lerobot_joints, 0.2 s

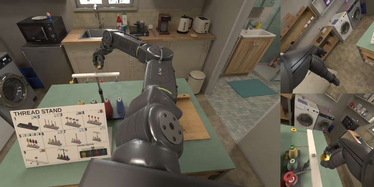R joints -49 84 54 63 97 -57 -5, 415 -704 331, 8 16 -98, 89 -46 0, 23, tips 13 21 105, 20 57 105, 6 57 106, -8 34 54, -18 33 49. L joints -19 137 54 114 108 -70 61, 447 157 581, 0 0 -100, -100 0 0, 81, tips 13 10 103, 18 -89 104, 3 -90 105, -11 -90 102, -24 -88 86. Torso joints 931. Base. Head -80 42. Camera 67 -85 728, 13 -73 -67, -98 -17 0
{"right_j1.pos": -48.8, "right_j2.pos": 84.1, "right_j3.pos": 54.1, "right_j4.pos": 62.8, "right_j5.pos": 97.4, "right_j6.pos": -56.6, "right_j7.pos": -5.2, "right_grip.pos": 28, "right_thumb_x.pos": 13.1, "right_thumb_y.pos": 21.5, "right_thumb_z.pos": 104.9, "right_index_x.pos": 20.1, "right_index_y.pos": 57.2, "right_index_z.pos": 105.4, "right_middle_x.pos": 5.5, "right_middle_y.pos": 56.8, "right_middle_z.pos": 105.9, "right_ring_x.pos": -8.3, "right_ring_y.pos": 34.0, "right_ring_z.pos": 54.3, "right_little_x.pos": -17.8, "right_little_y.pos": 32.6, "right_little_z.pos": 48.7, "left_j1.pos": -19.4, "left_j2.pos": 137.4, "left_j3.pos": 54.2, "left_j4.pos": 114.2, "left_j5.pos": 108.2, "left_j6.pos": -70.5, "left_j7.pos": 60.8, "left_grip.pos": 100, "left_thumb_x.pos": 12.7, "left_thumb_y.pos": 10.3, "left_thumb_z.pos": 103.3, "left_index_x.pos": 17.7, "left_index_y.pos": -89.0, "left_index_z.pos": 104.3, "left_middle_x.pos": 3.3, "left_middle_y.pos": -89.5, "left_middle_z.pos": 105.2, "left_ring_x.pos": -10.5, "left_ring_y.pos": -90.1, "left_ring_z.pos": 102.1, "left_little_x.pos": -23.7, "left_little_y.pos": -87.9, "left_little_z.pos": 85.7, "t1.pos": 930.7, "forward.pos": 0.0, "left.pos": 0.0, "turn_left.pos": 0.0, "pan.pos": -80.0, "tilt.pos": 42.1}

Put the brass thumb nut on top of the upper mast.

{"right_j1.pos": -48.7, "right_j2.pos": 83.0, "right_j3.pos": 55.0, "right_j4.pos": 67.8, "right_j5.pos": 93.7, "right_j6.pos": -56.8, "right_j7.pos": -0.3, "right_grip.pos": 24, "right_thumb_x.pos": 13.1, "right_thumb_y.pos": 23.8, "right_thumb_z.pos": 104.5, "right_index_x.pos": 20.1, "right_index_y.pos": 57.3, "right_index_z.pos": 105.4, "right_middle_x.pos": 5.3, "right_middle_y.pos": 54.4, "right_middle_z.pos": 104.7, "right_ring_x.pos": -8.3, "right_ring_y.pos": 34.1, "right_ring_z.pos": 54.7, "right_little_x.pos": -17.5, "right_little_y.pos": 32.6, "right_little_z.pos": 48.7, "left_j1.pos": -19.4, "left_j2.pos": 137.4, "left_j3.pos": 54.2, "left_j4.pos": 114.2, "left_j5.pos": 108.2, "left_j6.pos": -70.5, "left_j7.pos": 60.8, "left_grip.pos": 100, "left_thumb_x.pos": 12.7, "left_thumb_y.pos": 10.3, "left_thumb_z.pos": 103.3, "left_index_x.pos": 17.7, "left_index_y.pos": -89.0, "left_index_z.pos": 104.3, "left_middle_x.pos": 3.3, "left_middle_y.pos": -89.5, "left_middle_z.pos": 105.2, "left_ring_x.pos": -10.5, "left_ring_y.pos": -90.1, "left_ring_z.pos": 102.1, "left_little_x.pos": -23.7, "left_little_y.pos": -87.9, "left_little_z.pos": 85.7, "t1.pos": 930.7, "forward.pos": 0.1, "left.pos": 0.1, "turn_left.pos": 0.0, "pan.pos": -80.0, "tilt.pos": 42.1}
